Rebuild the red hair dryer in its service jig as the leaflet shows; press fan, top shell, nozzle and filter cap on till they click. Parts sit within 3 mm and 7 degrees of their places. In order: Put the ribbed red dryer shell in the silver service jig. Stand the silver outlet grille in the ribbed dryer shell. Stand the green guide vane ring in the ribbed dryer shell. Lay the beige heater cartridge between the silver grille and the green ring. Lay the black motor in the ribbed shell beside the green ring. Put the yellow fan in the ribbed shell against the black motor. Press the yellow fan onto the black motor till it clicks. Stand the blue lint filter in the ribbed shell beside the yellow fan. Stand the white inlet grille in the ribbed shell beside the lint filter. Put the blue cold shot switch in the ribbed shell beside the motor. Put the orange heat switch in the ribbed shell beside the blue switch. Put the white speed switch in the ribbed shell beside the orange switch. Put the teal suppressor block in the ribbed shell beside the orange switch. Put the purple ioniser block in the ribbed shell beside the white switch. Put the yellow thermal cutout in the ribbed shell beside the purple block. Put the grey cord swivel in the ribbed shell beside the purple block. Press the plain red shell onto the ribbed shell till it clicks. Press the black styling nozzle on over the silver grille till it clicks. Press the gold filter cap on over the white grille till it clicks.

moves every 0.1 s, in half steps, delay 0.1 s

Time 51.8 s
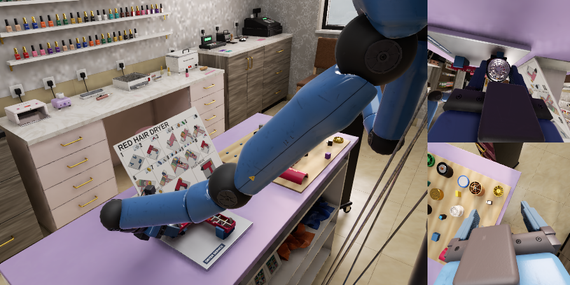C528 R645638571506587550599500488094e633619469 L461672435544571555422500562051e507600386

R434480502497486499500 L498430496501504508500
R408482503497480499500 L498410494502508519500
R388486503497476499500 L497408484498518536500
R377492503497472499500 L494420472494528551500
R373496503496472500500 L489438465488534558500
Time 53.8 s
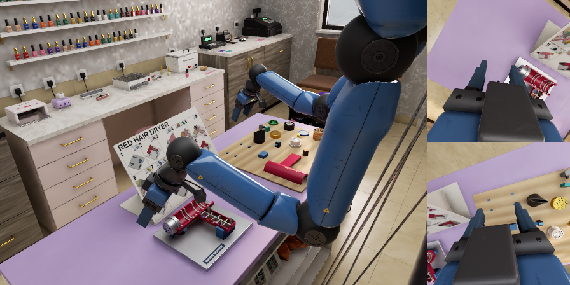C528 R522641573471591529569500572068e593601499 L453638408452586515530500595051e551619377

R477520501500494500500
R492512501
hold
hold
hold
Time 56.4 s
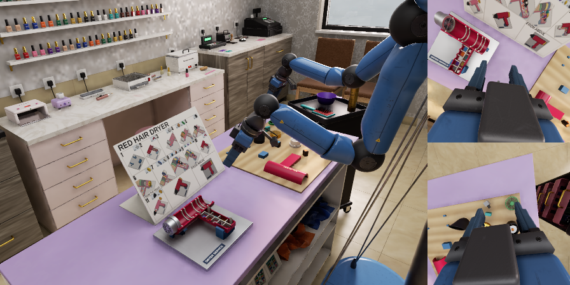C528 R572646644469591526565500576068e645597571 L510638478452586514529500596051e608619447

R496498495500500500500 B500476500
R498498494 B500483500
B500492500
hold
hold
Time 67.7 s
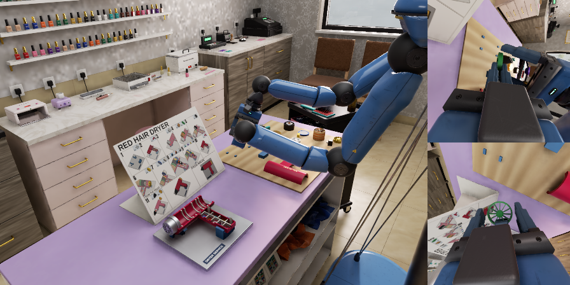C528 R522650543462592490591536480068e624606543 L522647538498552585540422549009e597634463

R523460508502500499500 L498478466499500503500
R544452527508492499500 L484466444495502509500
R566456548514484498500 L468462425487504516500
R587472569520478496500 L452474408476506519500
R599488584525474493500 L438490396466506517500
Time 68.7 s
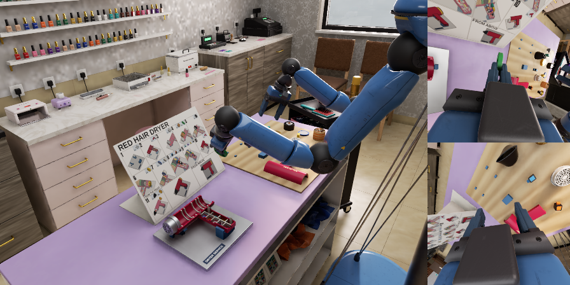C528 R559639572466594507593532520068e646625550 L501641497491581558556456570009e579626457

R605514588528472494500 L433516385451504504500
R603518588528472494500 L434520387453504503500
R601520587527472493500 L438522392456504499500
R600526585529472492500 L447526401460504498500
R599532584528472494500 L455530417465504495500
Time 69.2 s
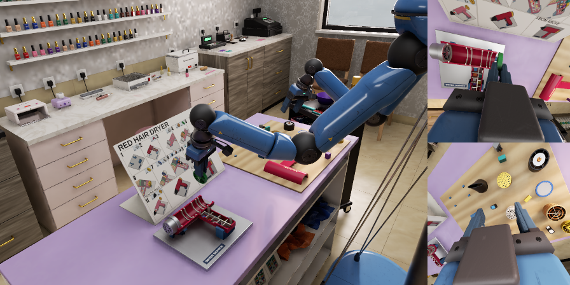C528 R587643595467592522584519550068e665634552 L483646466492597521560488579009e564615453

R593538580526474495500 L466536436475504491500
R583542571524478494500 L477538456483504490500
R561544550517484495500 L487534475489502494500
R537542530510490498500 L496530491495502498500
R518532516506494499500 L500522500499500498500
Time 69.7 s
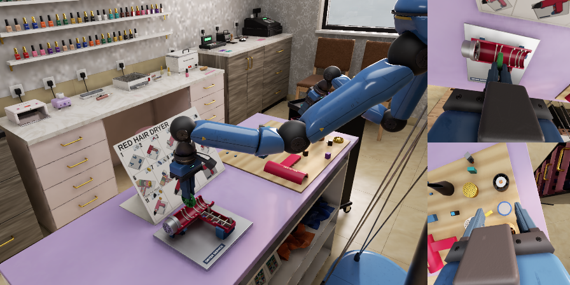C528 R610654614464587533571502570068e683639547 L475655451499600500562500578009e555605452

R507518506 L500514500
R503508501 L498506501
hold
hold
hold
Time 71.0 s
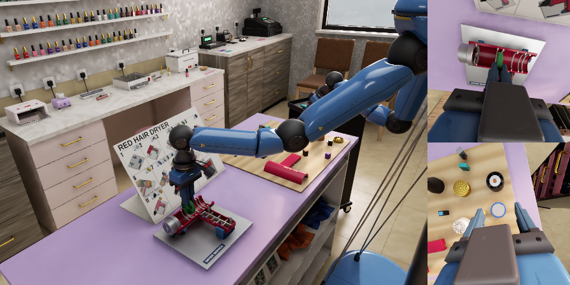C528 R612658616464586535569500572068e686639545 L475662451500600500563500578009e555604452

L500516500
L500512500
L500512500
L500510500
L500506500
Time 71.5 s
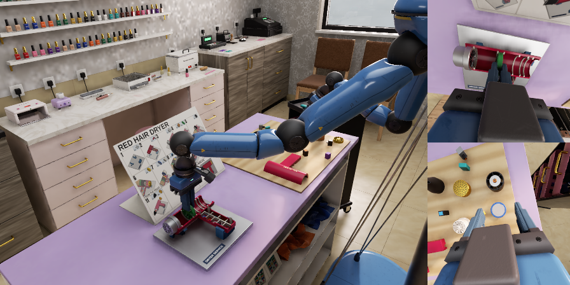C528 R612658616464586535569500572068e686639545 L475667451500600500563500578009e555604452

hold
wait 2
L502500499500500500510
L502500499500500500506
hold
hold
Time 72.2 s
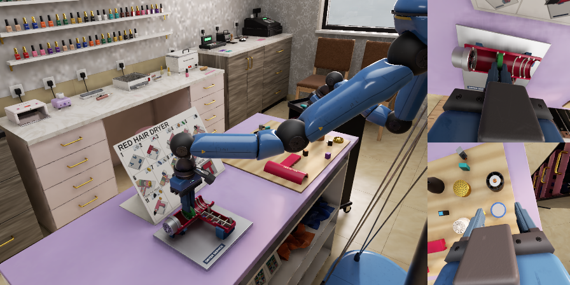C528 R612658617464586535569500572068e686639545 L475667451500600500563500578009e555604452

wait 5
L500498500
hold
hold
hold
R513490510500504500500 L502480506500502504540
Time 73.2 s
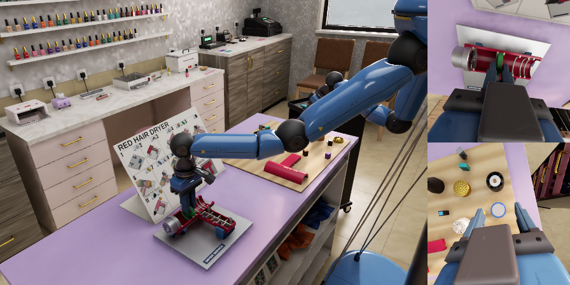C528 R612658616464586535569500572068e686639545 L475667451500600500563500578015e555604452

R529480522500510500500 L510462513501504506540
R552480541500516500500 L536464537506512508540
R572488556499522498500 L562474563511522510540
R582496565500526500500 L582484584515528509538
R584502564500528500500 L589488596516532506500
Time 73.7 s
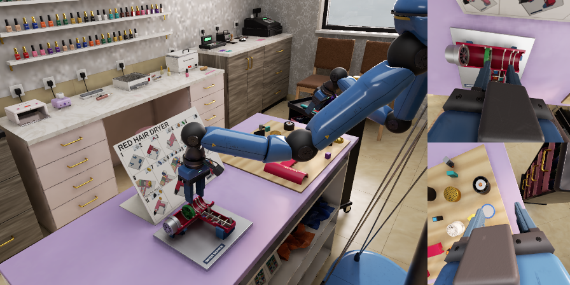C528 R622655625468587538577500564068e687639547 L482660458493600504570502572045e565615454

R570510551499522498500 L592492598517534504500
R548514536502516499500 L594494597518534501500
R527512521502510499500 L594494597518534501500
R512510508 L597496598518536501500
R503504503 L597496598518536501500
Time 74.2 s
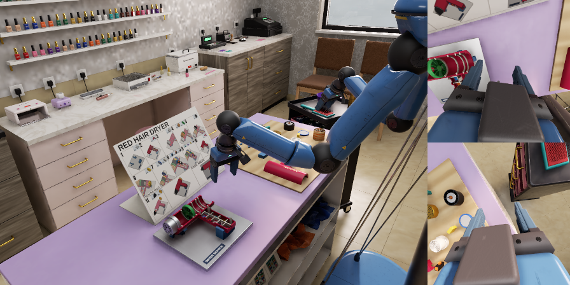C528 R638658637475587544587500549068e689639548 L507657485492597522588497547068e585629460

L597496598518536501500
R500500500 L599498599517534499500
L599498599519534498500
L597498598519536498500
L598498597519536498500
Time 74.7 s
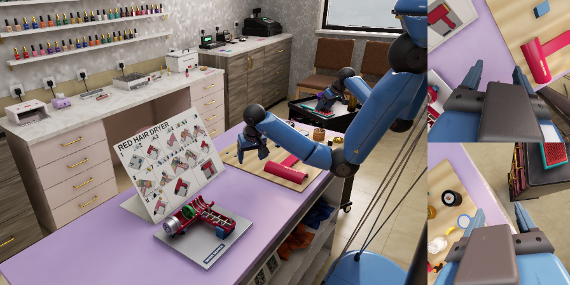C528 R639658637476587544587500549068e689639548 L533657511501593538599493515068e601635463

L598498597518534497500
L598498597518534497500
L600500596519536498500
L599500594517536499500
L599500594516534497500
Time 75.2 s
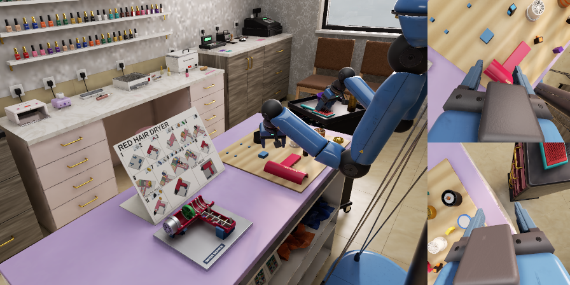C528 R639658637476587544587500549068e689639548 L560656537516585549598492481068e610637465

L599500594516534497500
L599502594516534497500
L599502594516534497500
L598504595516532497500
L599504593514532496500
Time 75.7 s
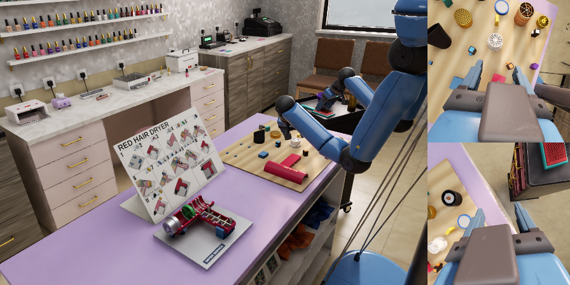C528 R639658637476587544587500549068e689639548 L587657563534578553587496450068e613637472

L598504591514532496500
L597506589513532499500
L589510581511530500500
L579512573508526499500
L566514561504522498500
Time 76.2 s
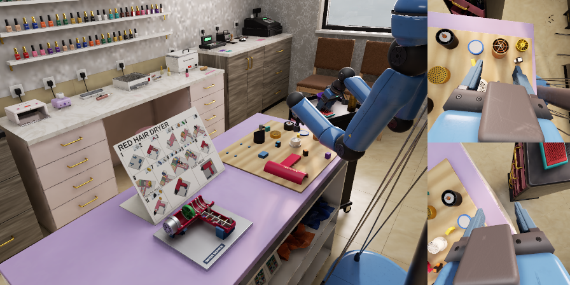C528 R639658637476587544587500549068e689639548 L613658587551571549568501427068e613633486

L554516549499518498500
L533522531497510499500
L514526513497504499500
L506522504
L502516499
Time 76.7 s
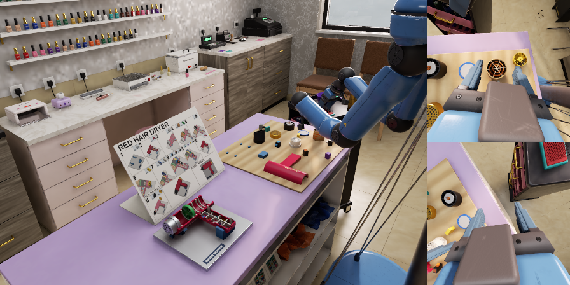C528 R639658637476587544587500549068e689639548 L625664598558571541558500418068e614627497

L499508498
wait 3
L500500500
hold
hold
L498520501
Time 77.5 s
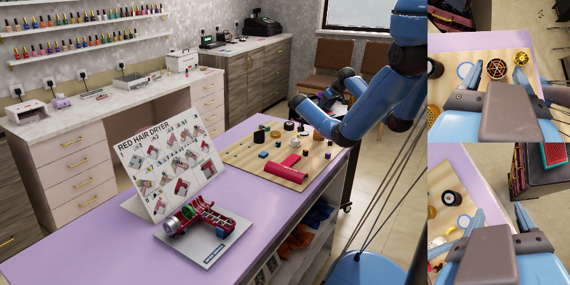C528 R639658637476587544587500549068e689639548 L625666598558571541558500418068e614627497

L496540502498502501500
L496550500
L497552499
L499540498
L500522500
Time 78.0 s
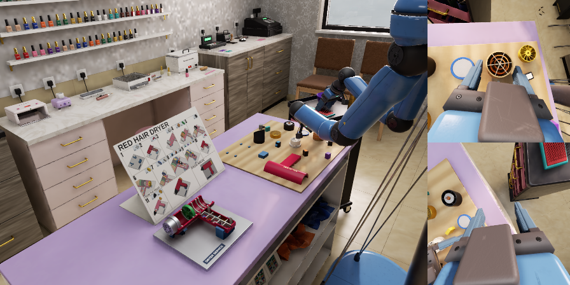C528 R639658637476587544587500549068e689639548 L624677598558571540557499418068e613626499

L500510500
hold
hold
hold
L500500500500500500460
L500500500500500500460
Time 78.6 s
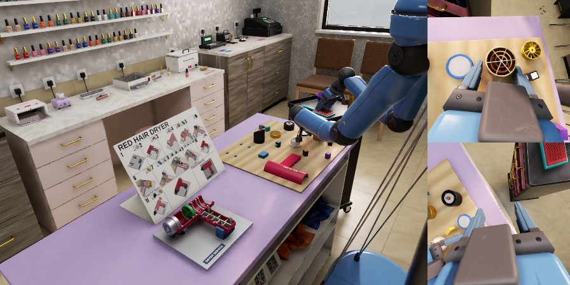C528 R639658637476587544587500549068e689639548 L624680598558571540557500418068e613626499

L500498500500500500460
L500498500500500500460
L500498500500500500490
L500498500500500500490
L500498500500500500490
hold
L502500499
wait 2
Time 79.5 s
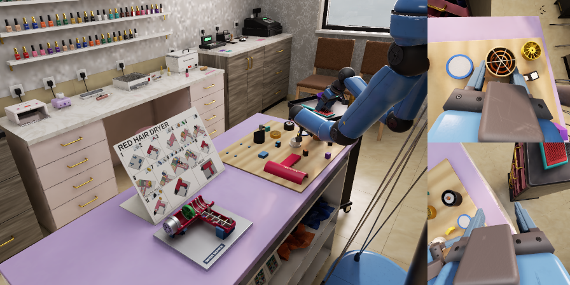C528 R639658637476587544587500549068e689639548 L624680598558571540557500418054e613626499

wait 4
L499498498
hold
hold
hold
L500478500504500500500
L495456498510500502500
L476438480520498507500
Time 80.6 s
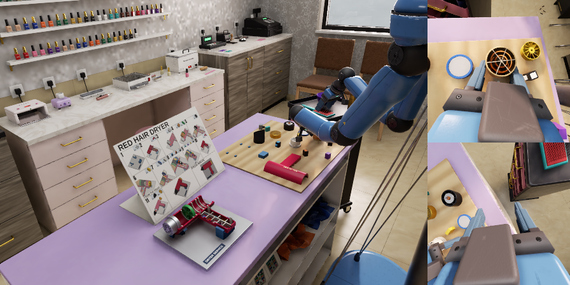C528 R639658637476587544587500549068e689639548 L624678598558571541557501418054e613627498

L454430459530496513500
L431438436524494520500
L414452422515492524500
L405464415505490526500
L404474413497488529500
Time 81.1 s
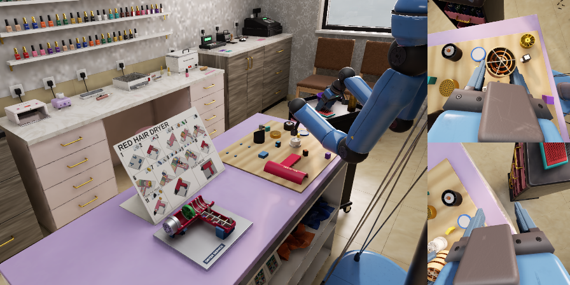C528 R639658637476587544587500549068e689639548 L609662585545569556559525423054e615635480

L401478412491486530500
L400482408489484531500
L399484406486484532500
L398486405484482533500
L398486405481480532500
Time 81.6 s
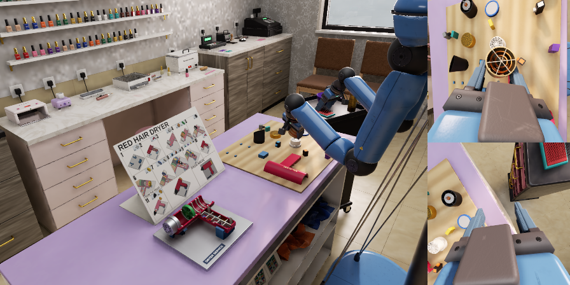C528 R639658637476587544587500549068e689639548 L582656561516582555560537429054e616638468

L398488405479480531500
L397490403477480532500
L396490401475480533500
L397490398472478532500
L397490398471478530500
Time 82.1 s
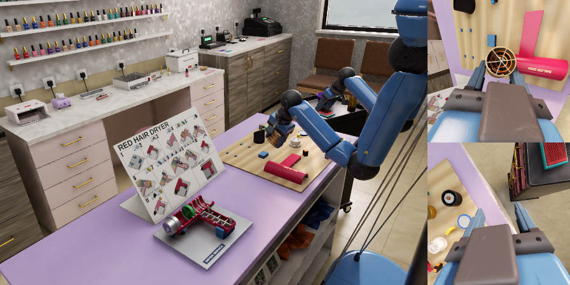C528 R639658637476587544587500549068e689639548 L555652534481590538561541432054e616639464

L397490398471478530500
L399490397471478528500
L400490399468480527500
L400490399467480525500
L401490397468480522500
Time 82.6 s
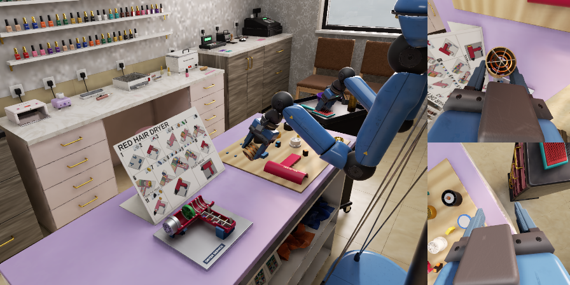C528 R639658637476587544587500549068e689639548 L527650507453588508563540433054e612638463

L403490396469482520500
L404492398470482517500
L404492398470482515500
L404494398471484513500
L407496401472486510500
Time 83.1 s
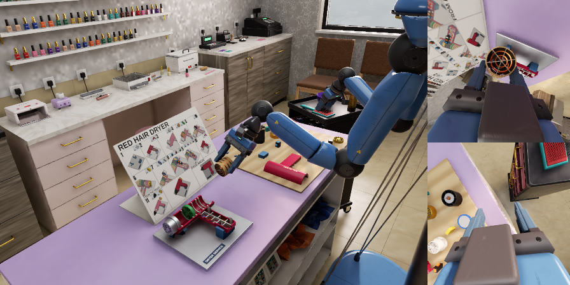C528 R639658637476587544587500549068e689639548 L501647479441577475569532435054e602636464

L407498401473488507500
L411498404473488503500
L418502411477490497500
L429506422481494491500
L445512439486496482500
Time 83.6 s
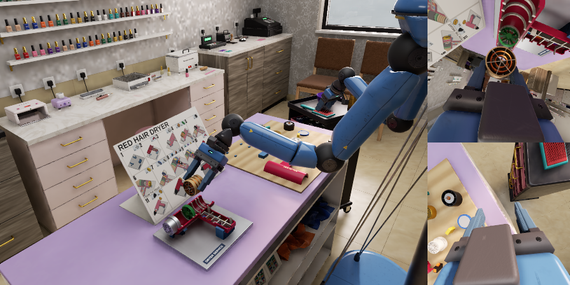C528 R639658637476587544587500549068e689639548 L477647453443566451575519437054e585629463

L461516456490498476500
L481518476496500480500
L494520492498500486500
L501518497
L502512499
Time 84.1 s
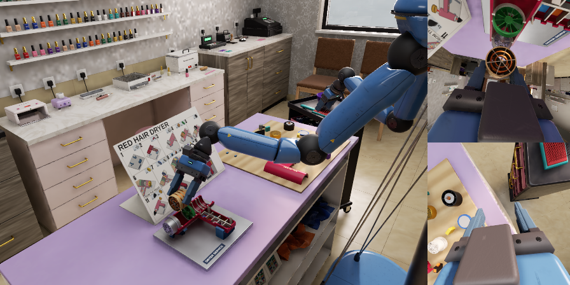C528 R639658637476587544587500549068e689639548 L468652442455570445578501438054e573621462

L500508500
hold
hold
hold
hold
hold
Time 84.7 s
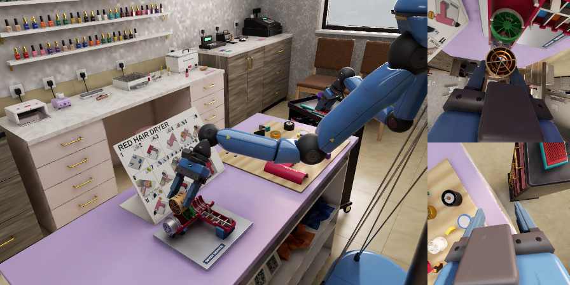C528 R639658637476587544587500549068e689639548 L468654442455570445578500438054e572621462

hold
L501508502502500499500
L501520502
L500532500
L502540499
L500540500
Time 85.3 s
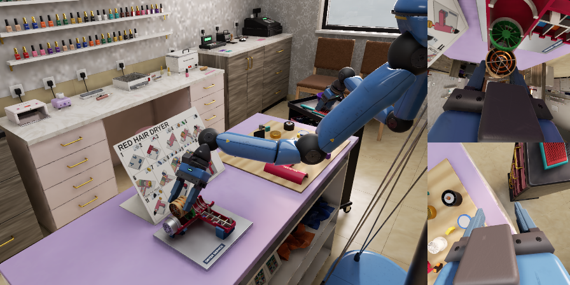C528 R639658637476587544587500549068e689639548 L468660443456571445578500438054e572621462

L500536500
L500526500
L502516499
L502510499
L502508499
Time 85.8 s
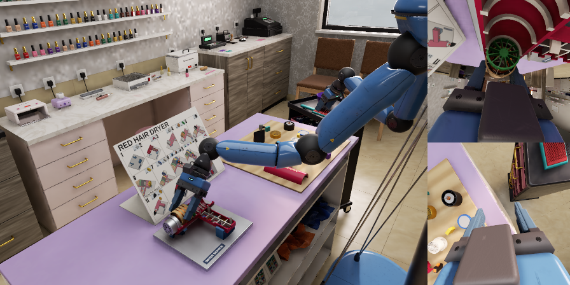C528 R639658637476587544587500549068e689639548 L468667442456571445578500438054e573621462

hold
L500500500
hold
hold
L500498500500500500510
L500498500500500500506
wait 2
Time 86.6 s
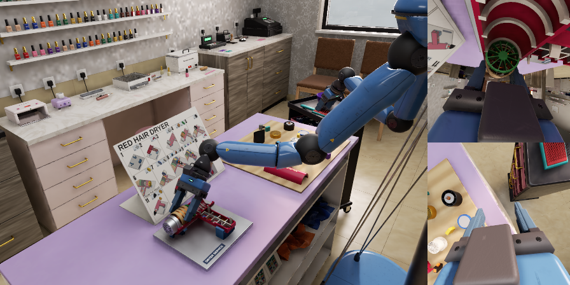C528 R639658637476587544587500549068e689639548 L468668442456571445578500438054e572621462

hold
hold
hold
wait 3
L500478500500500500508
L505458507502500499500
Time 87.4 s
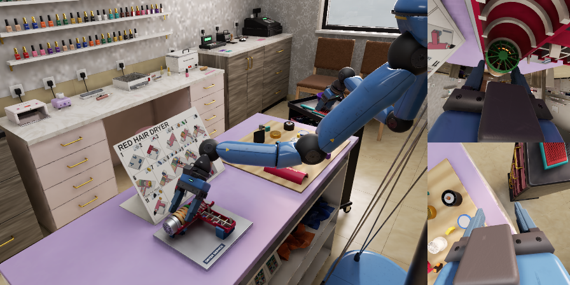C528 R639658637476587544587500549068e689639548 L468668442456571445578500438060e572621462

L526454535509496496500
L549462568517492495500
L566474593522490495500
L576486606526488495500
L581494611528486494500
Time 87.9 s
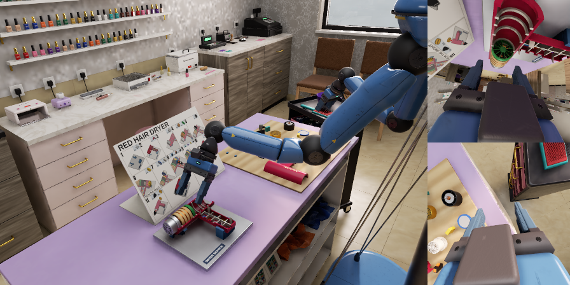C528 R639658637476587544587500549068e689639548 L477658455460578452581505441068e577624465

L580496614527486493500
L580498614527486493500
L579500612527486493500
L581500611527486493500
L580500614530486494500
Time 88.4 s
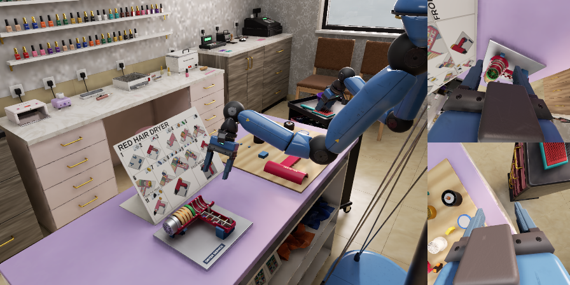C528 R639658637476587544587500549068e689639548 L498657486469590469588515455068e586628472

L580500616530486494500
L580500616527486493500
L580500614527488493500
L580502614529488492500
L580502614529486492500
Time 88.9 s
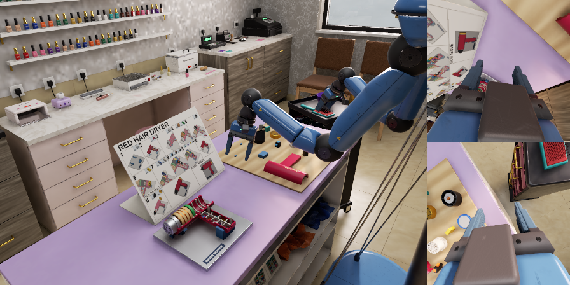C528 R639658637476587544587500549068e689639548 L520656517476597490593520470068e593629479

L580500614530486494500
L578500616530486494500
L578502616530488494500
L578502616528488494500
L580502616527486493500
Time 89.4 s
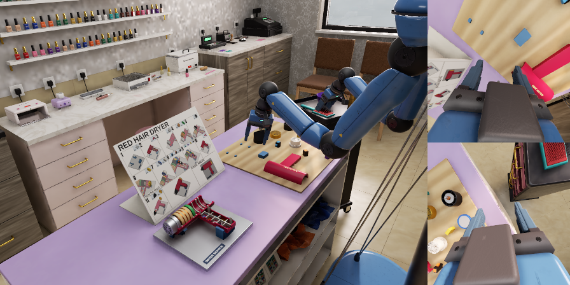C528 R639658637476587544587500549068e689639548 L541657548481597514597520488068e600630484

L578500616529486492500
L578500615530488494500
L578502615530488494500
L578502615530486494500
L578502615530486494500
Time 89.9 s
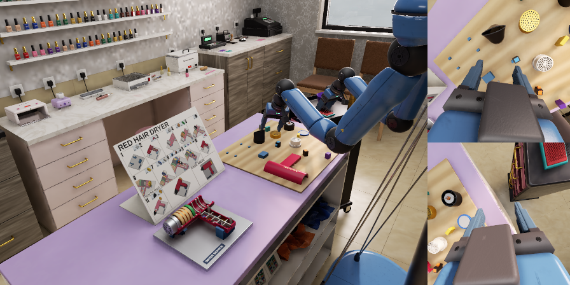C528 R639658637476587544587500549068e689639548 L562657580484592536599516504068e607629491

L578502615528488494500
L577504613528488494500
L576504611530488494500
L570506603528488494500
L560508589524490496500
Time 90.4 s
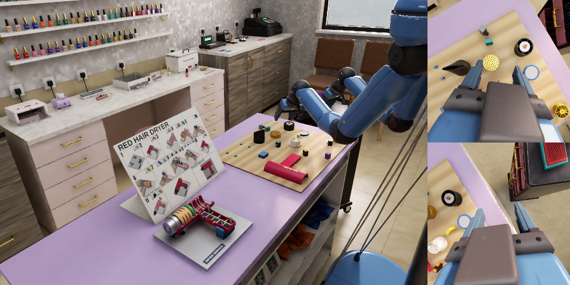C528 R639658637476587544587500549068e689639548 L583658611483581557598507520068e614625501

L551510574520492496500
L541514559515492496500
L527522536510496498500
L512526519506498499500
L505522507
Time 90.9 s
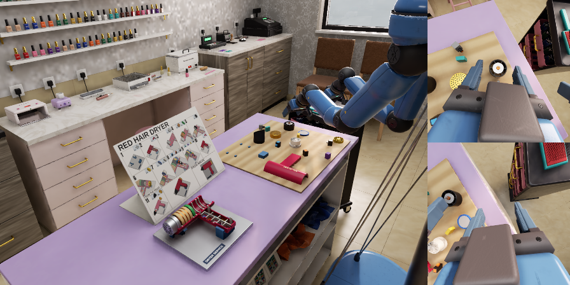C528 R639658637476587544587500549068e689639548 L595662629480571567596500528068e619619510

L503514501
hold
L500502500
hold
hold
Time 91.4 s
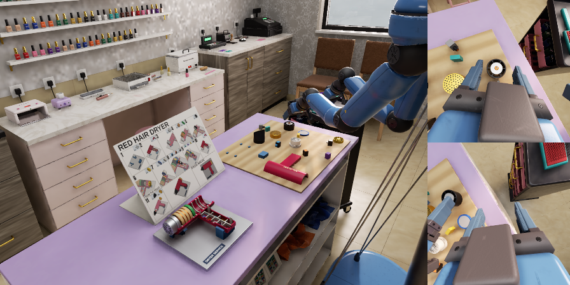C528 R639658637476587544587500549068e689639548 L596665630480571568596500528068e619619511

hold
L497512499
L498528501
L498542501
L498546501
L500542500
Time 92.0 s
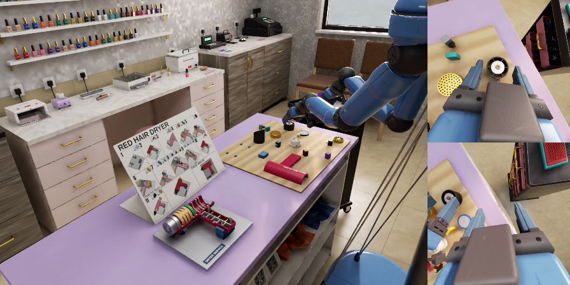C528 R639658637476587544587500549068e689639548 L596672630480571568596500528068e619618512

L500532500
L500522500
L499514498
L501506497
L500502500
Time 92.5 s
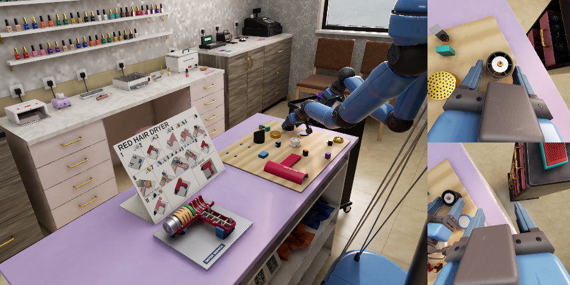C528 R639658637476587544587500549068e689639548 L595679630480571568596500528068e618616514

L500500500
L500500500
hold
hold
L500498500498500501460
L500498500498500501460
